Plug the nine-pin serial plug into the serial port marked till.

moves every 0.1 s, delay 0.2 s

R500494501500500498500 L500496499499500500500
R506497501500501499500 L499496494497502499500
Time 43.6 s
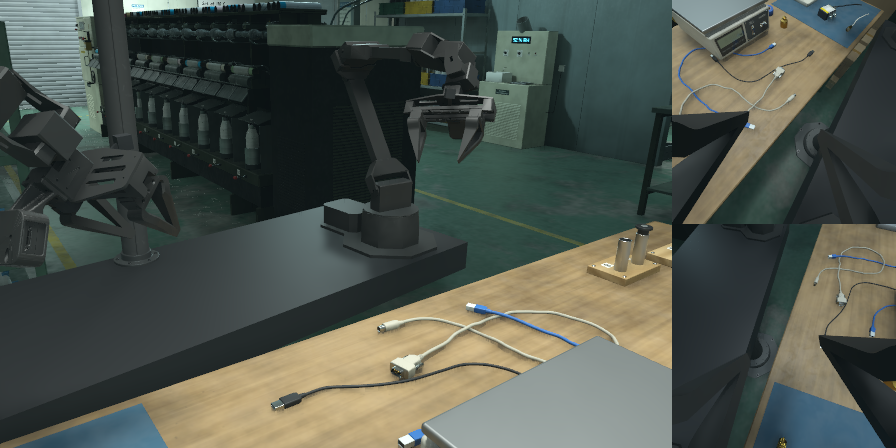C519 R448553399544572553585484450066 L540551477478574437411512545066

R515501501500502501500 L499496486495506498500
R527506502500503503500 L498497476491511496500
R537509503499504504500 L497498468489515494500
R543511503499504504500 L496498463486517492500
R545512503499505504500 L495499461485517492500
R546512503499506504500 L495499459484516491500
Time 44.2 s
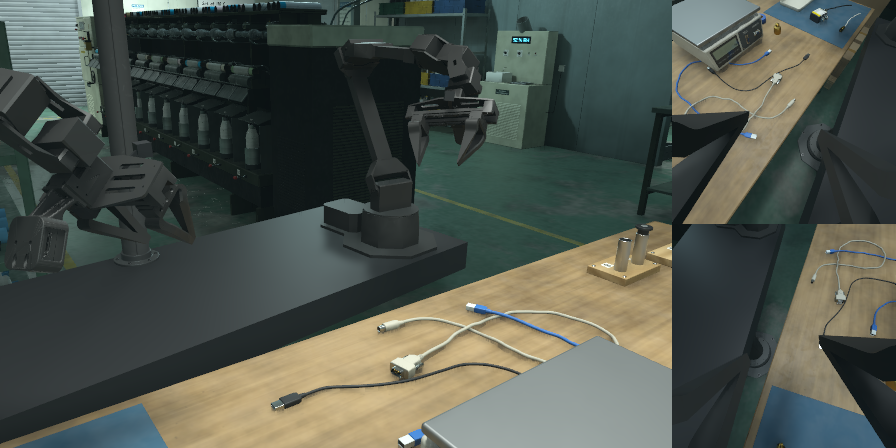C519 R453555400543574552584488447066 L539551472474571435417518552066

R546512503499506503500 L495499458484515491500
R547512503499507502500 L496499457483515489500
R547512503499507501500 L496499456483514489500
R547512503499507500500 L496499456483513488500
R546512504498507500500 L496499456483512487500
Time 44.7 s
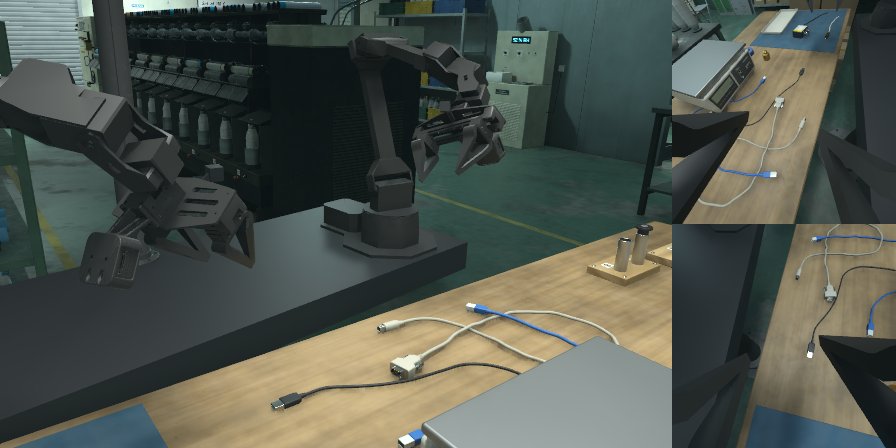C519 R469562400541578548580494441066 L537553458467562429434539565066

R546512504498507499500 L496500456483511486500
R546512505499508499500 L496501456483510485500
R546512505499508498500 L496502455484509485500
R545512505499508498500 L496503455484508484500
R545513505499508498500 L496505455485508483500
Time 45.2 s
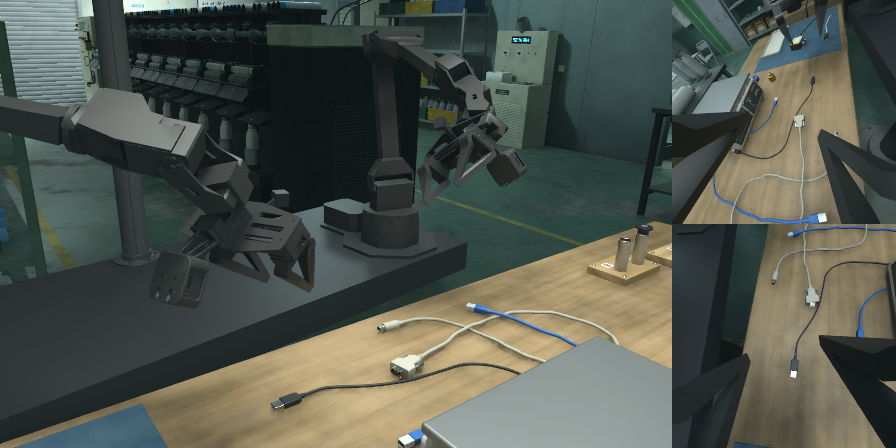C519 R486570401543580542574495433066 L536556443464553423456563564066

R545514506500508497500 L496507455486507482500
R544516507500508497500 L497510456487506481500
R542517509500508497500 L497514457488505480500
R538520511500506498500 L498519460489505480500
R534523513500504498500 L498524462492504481500
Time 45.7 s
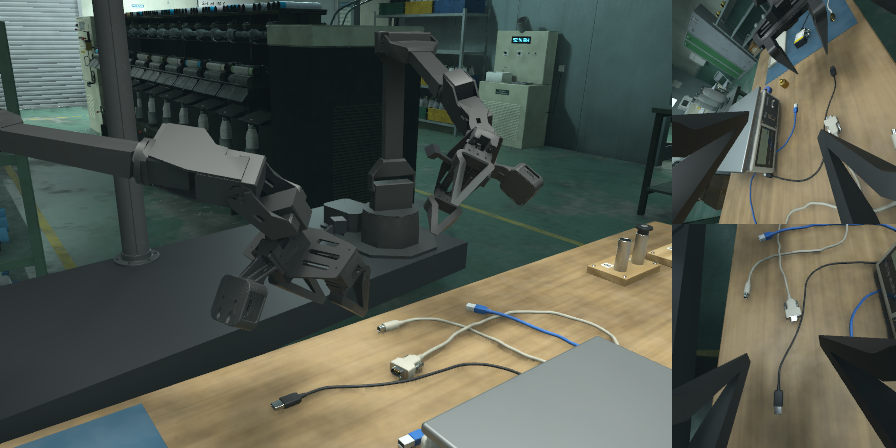C519 R502578403547580537566496425066 L534560427467547418480582554066

R528522514 L498526465495503485500
R523518513500501498500 L497525468498502491500
R516509510500500498500 L497517475500501496500
R511501506 L498508484
L499499490
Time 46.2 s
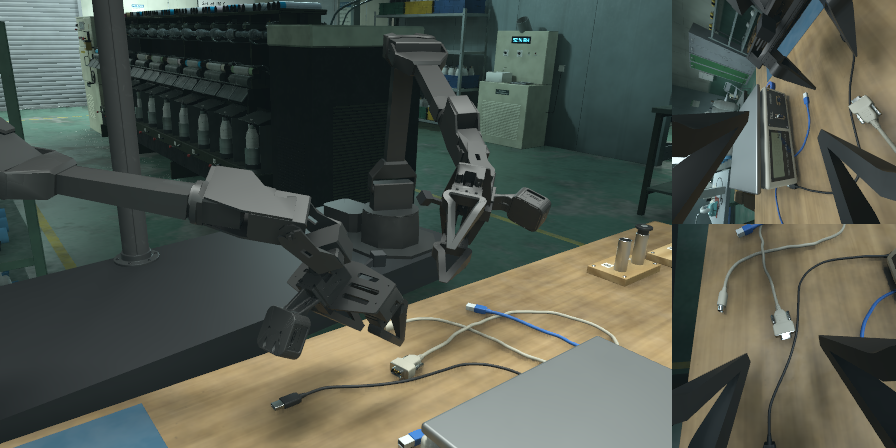C519 R513590407548581534562496422066 L534572414473547416504588548066

R506490502 L500494494498500500500
hold
hold
L500492496
hold
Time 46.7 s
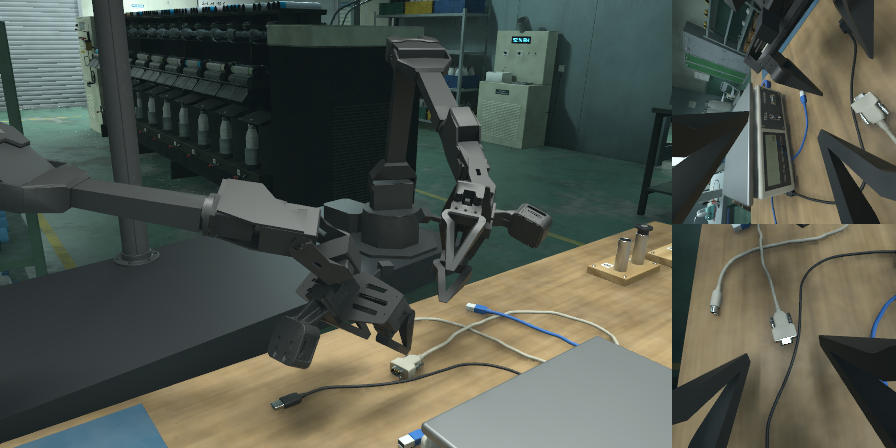C519 R515593408548581534562496422066 L533576411473548417504587549066

hold
R506493503501500497483
R509497506
R512503508502500497500
R515507510
R517510510502501497500
R517511510
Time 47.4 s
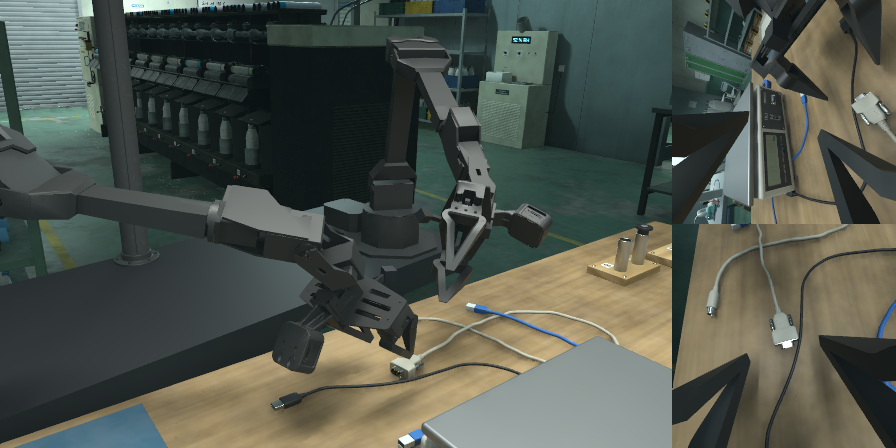C519 R516596410548580535562497422066 L533576411473548417504587549066

R516508509502501498500
R513504508
R510498506
hold
hold
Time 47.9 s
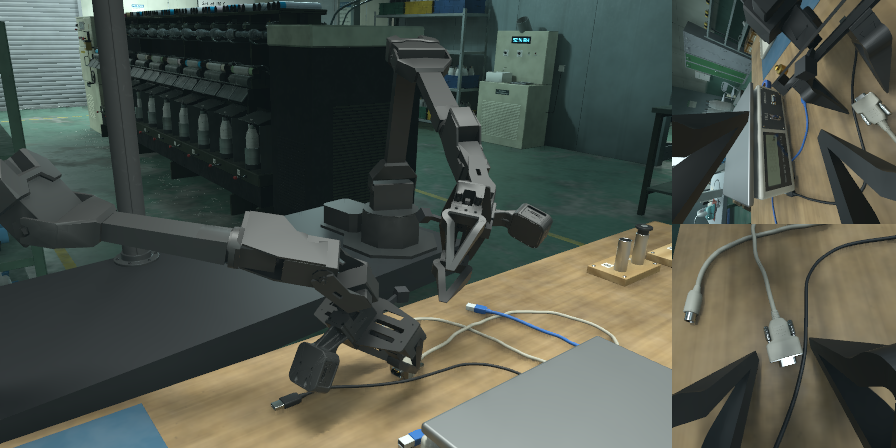C519 R520604412548580536561498421049 L533576411473548417504587549066

R504489502501500497460
R504488502501500497460
R504488502501500497469
hold
hold
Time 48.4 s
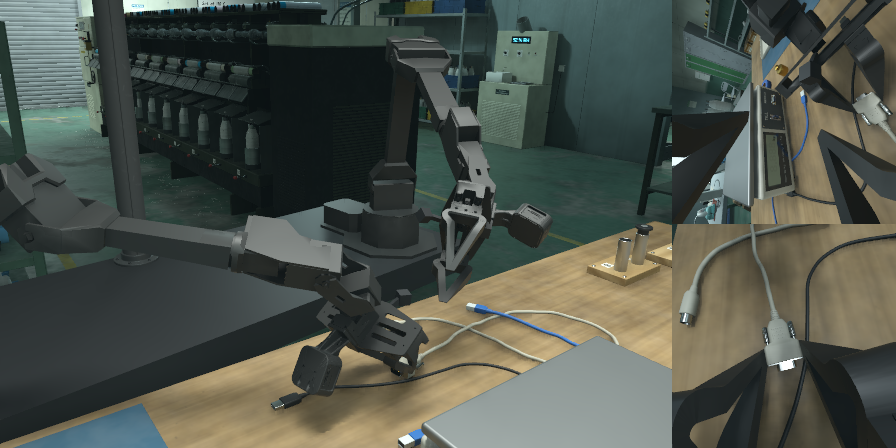C519 R521604413548580536561499421030 L533576411473548417504587549066

hold
R503474498501498494500 L504489505497504498500
R503460496501495491500 L508488513496509495500
R503450495502493488500 L514496521496515494500
R503441495503491485500 L519503525497518493500
R504434497504490483500 L522500526495521493500
R504433498504490482500 L524498525493521492500
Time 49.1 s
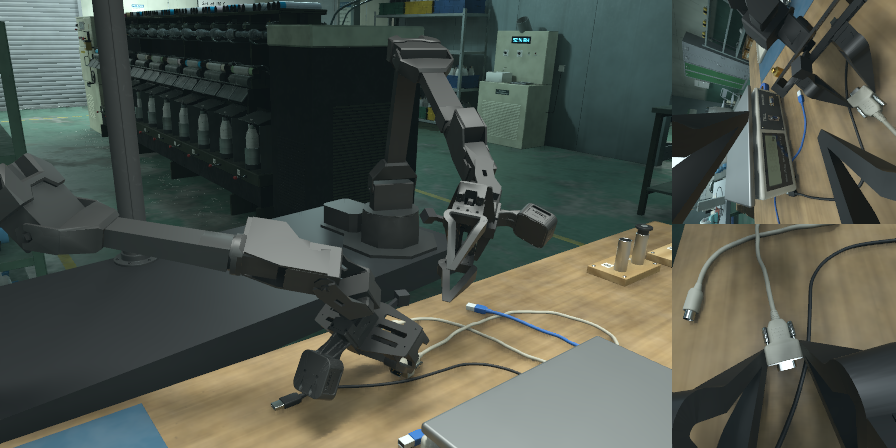C519 R521604412548578539565498424030 L535577413468549419511587548066

R505435498504491481500 L524499526493522493500
R506438500503491481500 L524501526493522494500
R511449501503492482500 L521503525493523496500
R515461502503492482500 L516505522492523497500
R520468504503492482500 L504506513492523498500
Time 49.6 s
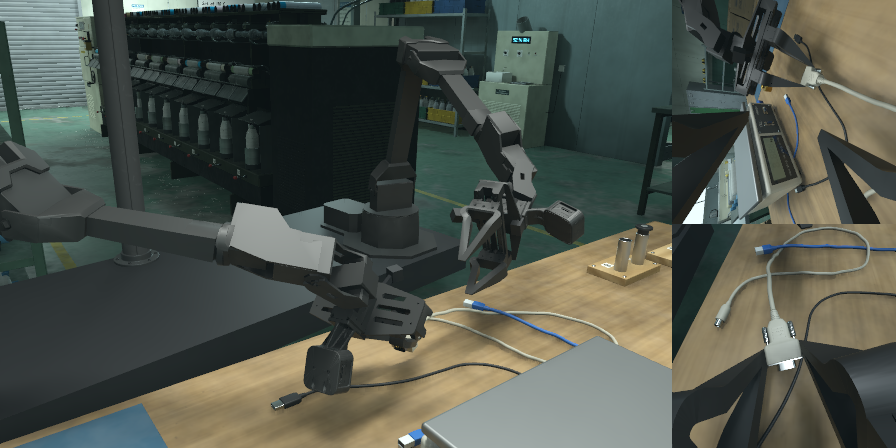C519 R521593412554568550574490434030 L543578424450548428532588536066

R522478506503493482500 L493506502492523498500
R522489509502494486500 L485505493494520499500
R520490511502495488500 L483504489495516499500
R516488510501497491500 L485502489
hold
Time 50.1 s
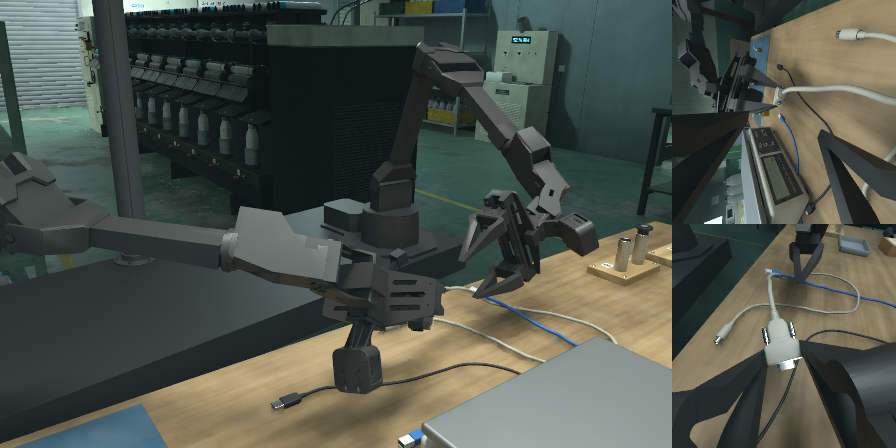C519 R527588414560556558578477442030 L544583429432544442543589517066

R505486506
hold
hold
hold
hold
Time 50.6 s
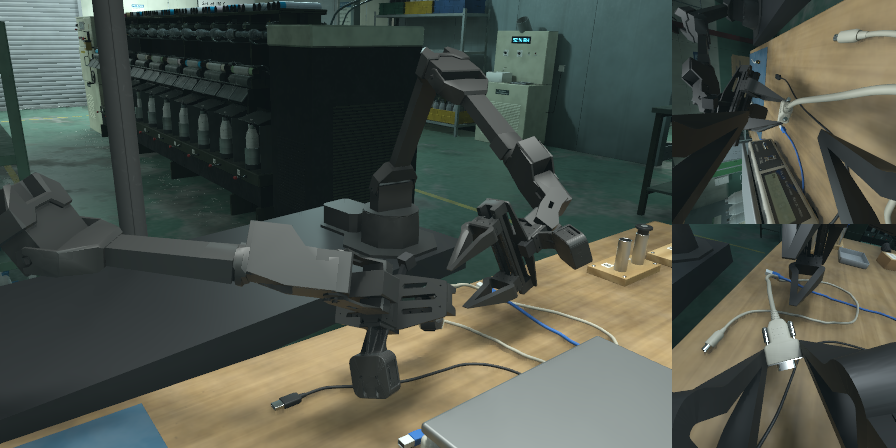C519 R530588416561553559578473443030 L540585427427543447544589513066

hold
L497495493498500500475
L494497490498500501500
L489500486
L486503484498499502500
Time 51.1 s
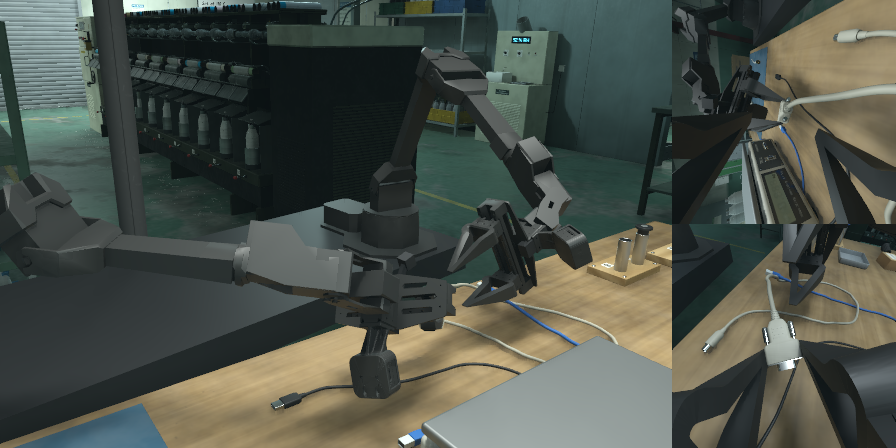C519 R530588416561553559578473443030 L540585427427543447544589513045

L483504483498499502500
L483505482498500503500
L484503484
L487501485498500502500
L492498489
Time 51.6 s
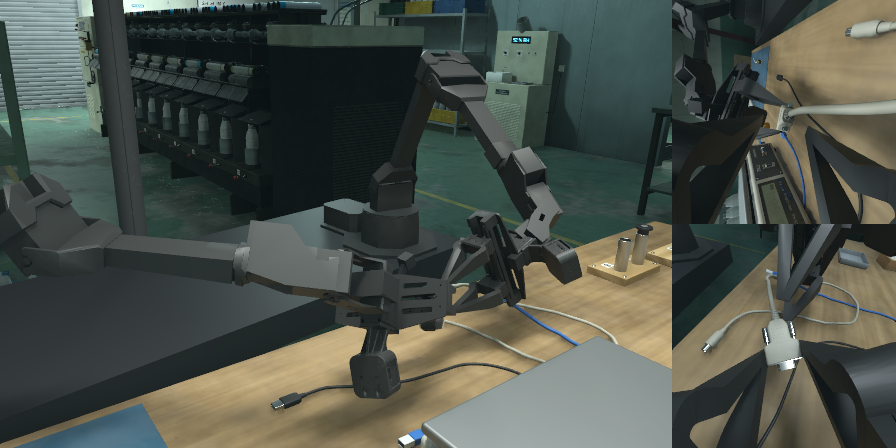C519 R530588416561553559578473443030 L535588423426541447541590513041

hold
hold
L500494494498500499460
hold
hold
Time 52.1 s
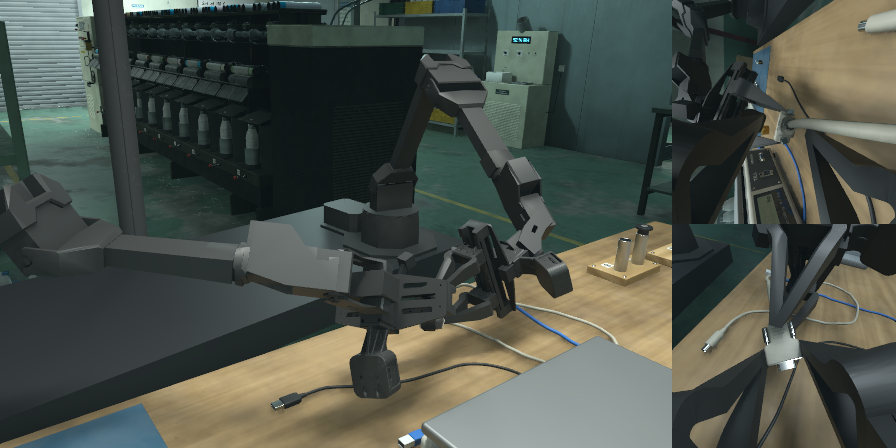C519 R530588416561553559578473443030 L531590421425540447539591514041

hold
hold
hold
R502486503500500497529
hold
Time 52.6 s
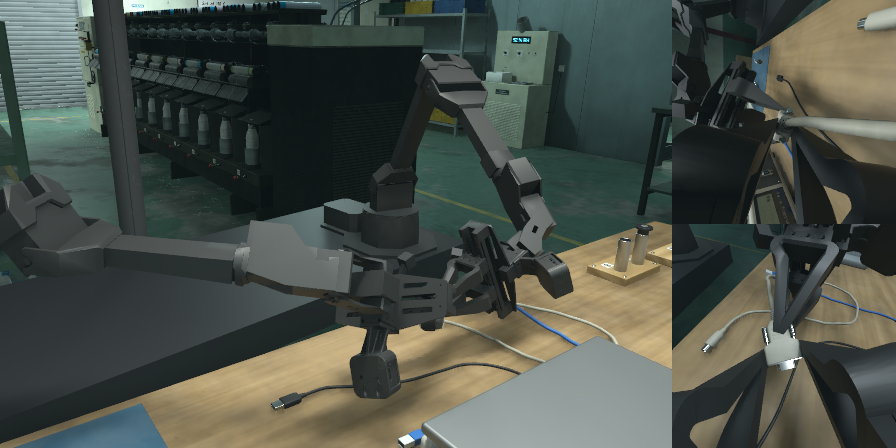C519 R530588416561553559578473443030 L532590421425540447539591514014

hold
hold
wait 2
R498478496499501496500
R492463487497503494500
R483450475494507492500 L499493495499500498500
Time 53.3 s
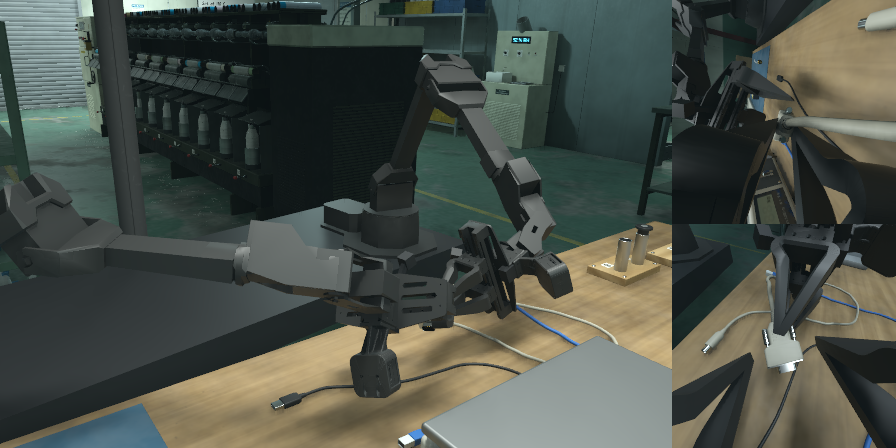C519 R531588416561552559578473443059 L531590420425540447539591514014

R476434461491511488500 L499494493502502495500
R472436451488513486500 L497495491505504491500
R471452443485515486500 L496495488507505486500
R474469438484516488500 L495496486508505483500
R477480436483516489500 L496495484508504480500
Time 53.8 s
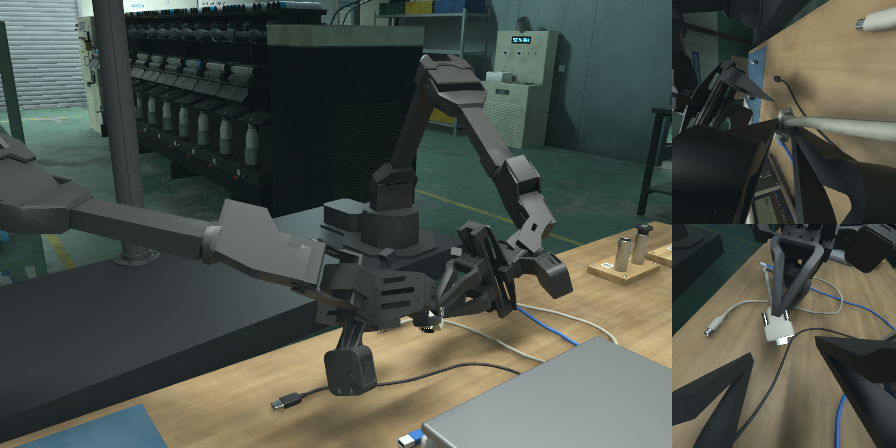C519 R524584407567555549572466440059 L531590420426545450543589517014

R479485436482515490500 L496495483507503479500
R481488437481515491500 L496494482507502478500
R483489442483513493500 L496494482506501478500
R486490450488511495500 L495493482505499477500
R490488463494508497500 L495493481503498477500
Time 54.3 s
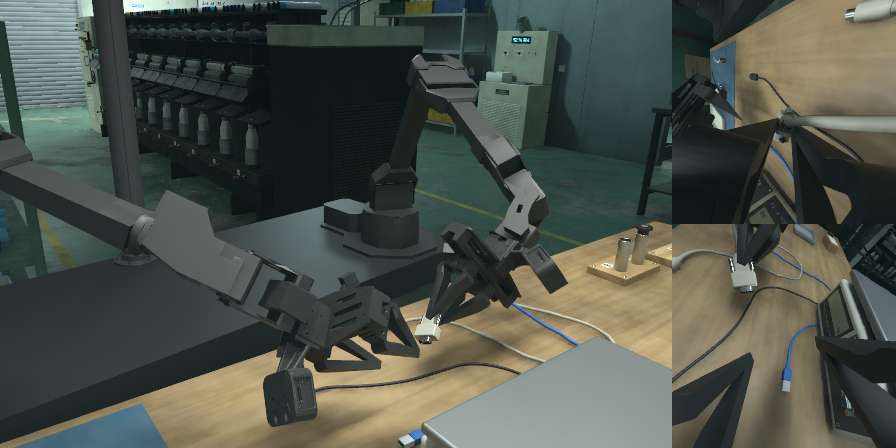C519 R515587384579557523557446438059 L530592416437568462563573526014

L495493481502497477500
R498477488 L495493480501496477500
L495493480500495477500
L495492480498494478500
L495491480496494478500
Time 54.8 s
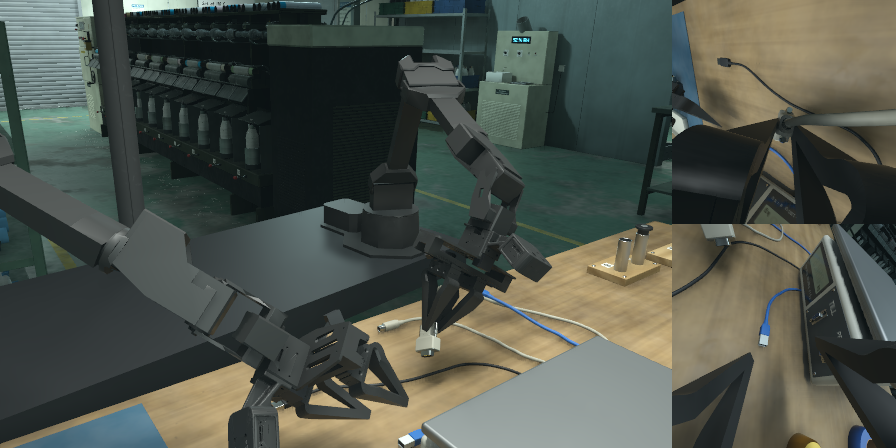C519 R511592371580560510552441438059 L528592411462586467580549534014

L494491480494493478500
L494491479493493478500
L493490479492493479500
L493490478490494479500
R501474498 L492490478489494479500
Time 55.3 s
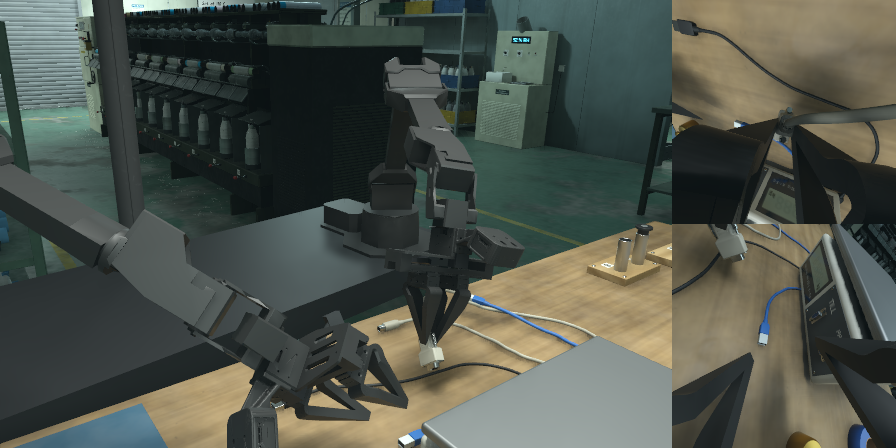C519 R511592370580560509552441438059 L527593405492593465587524543014

L492490478487494480500
L492491479486495481500
L492494480486496481500
L493497481485497482500
L492498481484498482500
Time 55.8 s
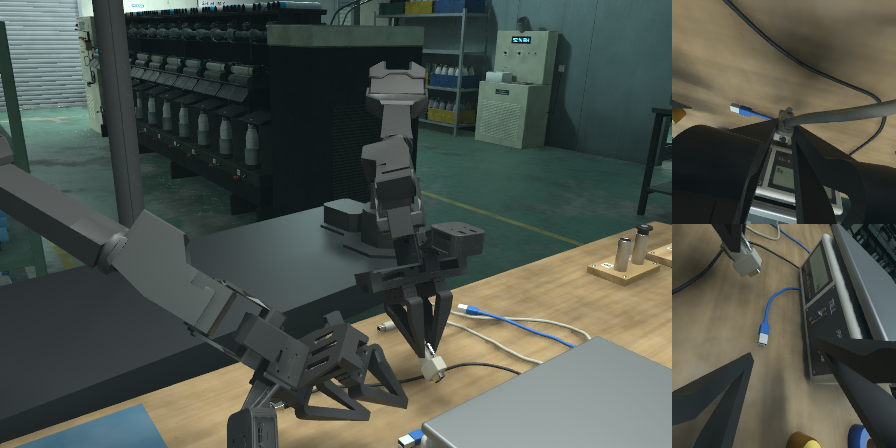C519 R511592370580560509552441438059 L525593399521587456586505551014

L492497481483500483500
L492497480482501484500
L493497479481503485500
L495498478481504486500
L499496476482504489500
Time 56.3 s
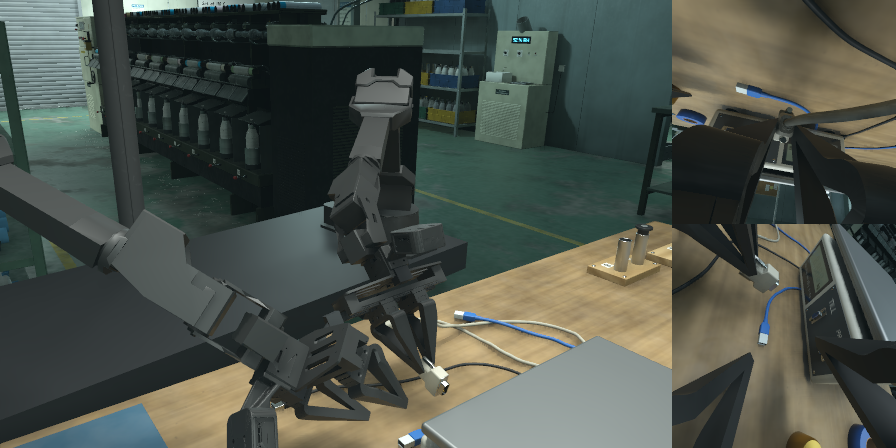C519 R511592370580560509552441438059 L523593392542569441583497556014

L506494474486502493500
L510492476490501496500
hold
hold
L503488492496500500500
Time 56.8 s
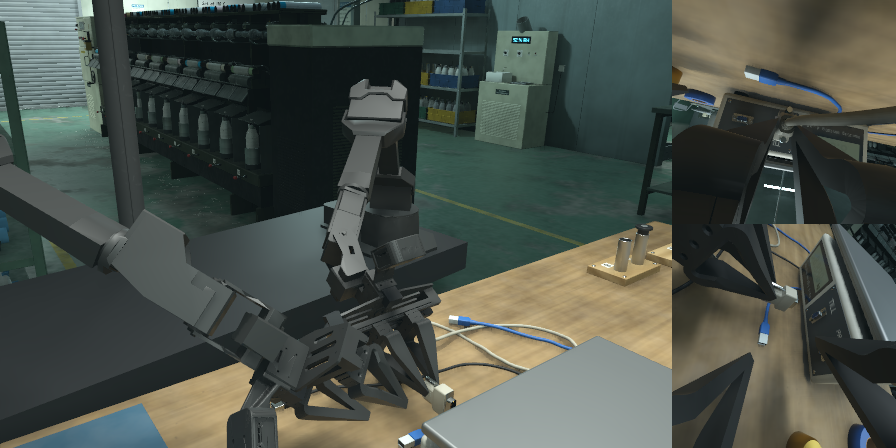C519 R511592370580560509552441438059 L524595384548551429584497554014

hold
hold
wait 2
L501488493
L503489490
L505490486497501501500
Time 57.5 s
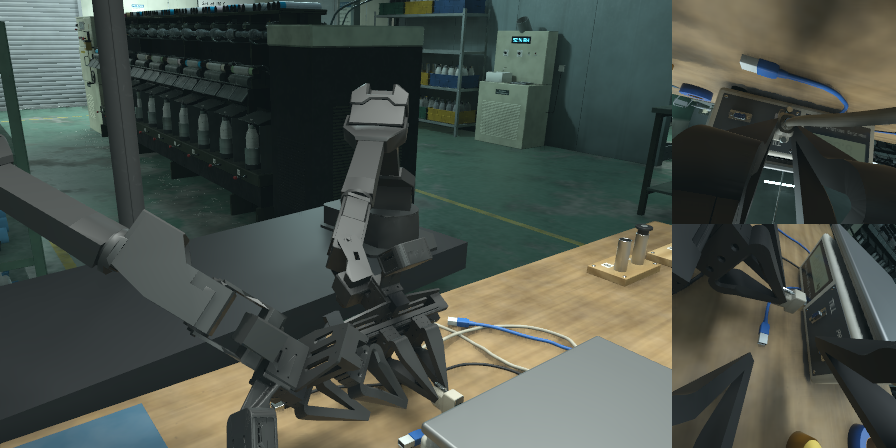C519 R511592370580560509552441438059 L526595382549549428584498555014

L507491483
L507491483
L506491485
hold
L502489492
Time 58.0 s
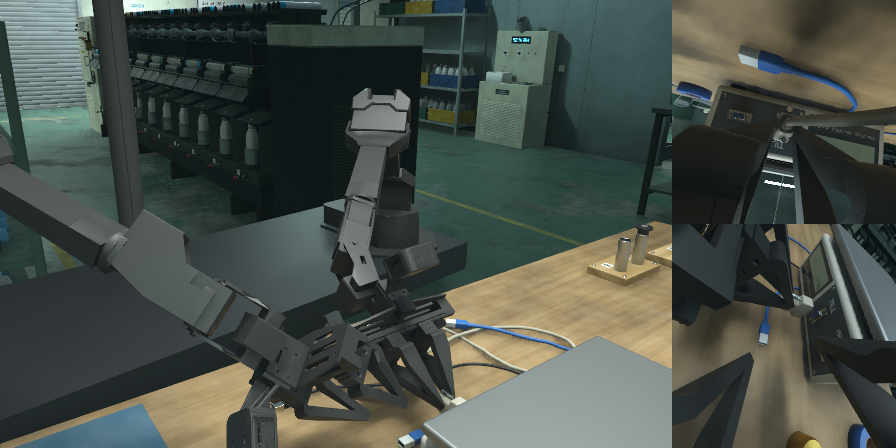C519 R511592370580560509552441438059 L527595379548549427584498554014

hold
hold
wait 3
L502488494
L504488492
L507487491
